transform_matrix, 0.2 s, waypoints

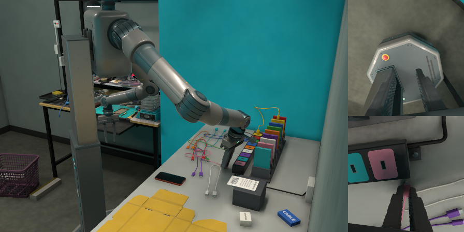R 468 -424 847, -10 24 -97, -92 -40 0, 12. L 86 327 736, -4 -23 -97, 99 -16 0, 40. Base. Camera -315 -1580 1605, 38 86 -35, 91 -41 0
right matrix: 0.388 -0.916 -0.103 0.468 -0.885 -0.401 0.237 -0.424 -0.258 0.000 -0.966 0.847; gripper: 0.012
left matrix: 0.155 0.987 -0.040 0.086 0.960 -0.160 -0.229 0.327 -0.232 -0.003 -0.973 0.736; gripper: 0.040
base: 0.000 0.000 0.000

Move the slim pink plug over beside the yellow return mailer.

right matrix: 0.381 -0.919 -0.100 0.462 -0.889 -0.394 0.234 -0.418 -0.255 -0.001 -0.967 0.903; gripper: 0.000
left matrix: 0.165 0.986 -0.035 0.085 0.958 -0.169 -0.232 0.328 -0.234 0.005 -0.972 0.736
base: 0.000 -0.001 0.000
